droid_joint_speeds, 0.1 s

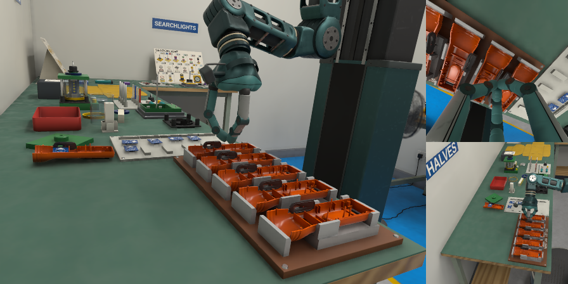R joints -8 -12 115 40 -98 101, 296 102 78, 0 -1 -100, 8 -100 1, 0, tips 0 -7 151, 8 5 150, -8 5 150. Torso joints 799. Base. Camera 537 634 225, -35 -90 -27, -94 34 8

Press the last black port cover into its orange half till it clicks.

[-0.02, 0.00, -0.02, -0.01, 0.03, 0.01, 1.00, 0.000, 0.000, 0.000, 0.000, 0.000, 0.000, 0.000, 0.000, 0.000, 0.000, 0.000, 0.000, 0.00]
